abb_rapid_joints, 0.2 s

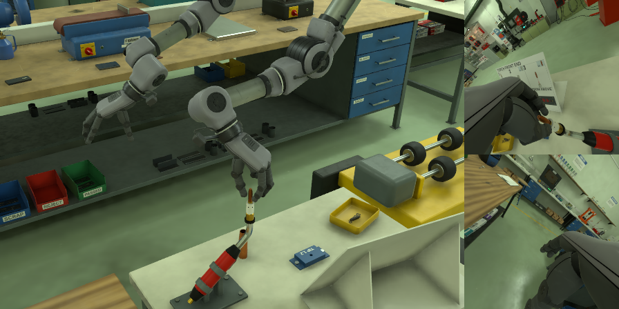R joints 50 -13 22 140 34 -139, 705 -47 1014, 14 -7 -99, 98 -15 15, 96, tips 15 -12 123, 26 105 124, 5 106 125, -16 106 122, -40 102 103. L joints 33 3 49 -27 -104 124, 507 400 1030, 1 0 -100, 61 -79 1, 14, tips 15 -33 125, 22 -62 125, 5 -61 125, -11 -40 66, -27 -38 59. Torso joints 714. Camera 1009 1249 1685, -41 -77 -49, -88 47 0
T_ROB_R: MoveAbsJ [49.7,-12.8,22.3,139.6,34.3,-139.3], vmax, fine, tool0;
T_ROB_R: g_MoveTo 96.0;
T_ROB_R: Set_thumb [15.0,-12.0,123.1];
T_ROB_R: Set_index [25.9,105.4,124.4];
T_ROB_R: Set_middle [5.0,106.3,125.3];
T_ROB_R: Set_ring [-16.1,106.2,121.7];
T_ROB_R: Set_little [-39.7,102.0,103.2];
T_ROB_L: MoveAbsJ [33.2,3.2,49.2,-27.4,-103.5,123.9], vmax, fine, tool0;
T_ROB_L: g_MoveTo 13.9;
T_ROB_L: Set_thumb [14.9,-32.5,124.7];
T_ROB_L: Set_index [21.8,-61.7,125.4];
T_ROB_L: Set_middle [5.0,-61.2,125.0];
T_ROB_L: Set_ring [-11.3,-40.0,65.6];
T_ROB_L: Set_little [-27.1,-37.7,59.4];
Set_torso [714.4];

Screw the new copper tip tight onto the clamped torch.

T_ROB_R: MoveAbsJ [48.7,-12.7,24.2,140.5,35.0,-140.6], vmax, fine, tool0;
T_ROB_L: MoveAbsJ [40.4,4.3,37.9,-19.9,-107.6,139.9], vmax, fine, tool0;
T_ROB_L: g_MoveTo 13.8;
T_ROB_L: Set_thumb [14.7,-31.8,124.5];
T_ROB_L: Set_index [21.7,-61.9,125.4];
T_ROB_L: Set_middle [5.0,-61.1,125.0];
T_ROB_L: Set_ring [-11.6,-39.9,65.1];
T_ROB_L: Set_little [-27.2,-37.9,59.3];
